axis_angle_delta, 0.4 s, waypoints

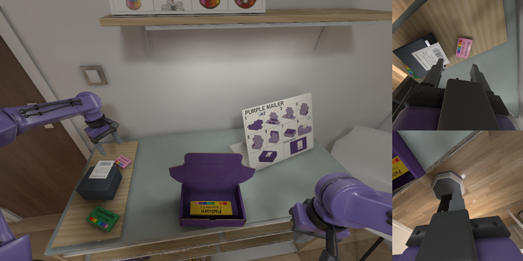R 338 -211 972, 0 0 -100, 0 -100 0, 0. L 511 499 959, -3 -8 -100, 95 -31 0, 67. Base. Head 14 41. Camera 132 20 1467, 74 19 -65, 24 -97 0

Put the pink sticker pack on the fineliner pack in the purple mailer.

right position: 0.0 0.1 0.0; gripper: 0.0
left position: 2.6 1.7 -7.0; rotation: -0.12 0.12 0.99 0.8; gripper: 6.7
base: 0.0 0.0 0.0
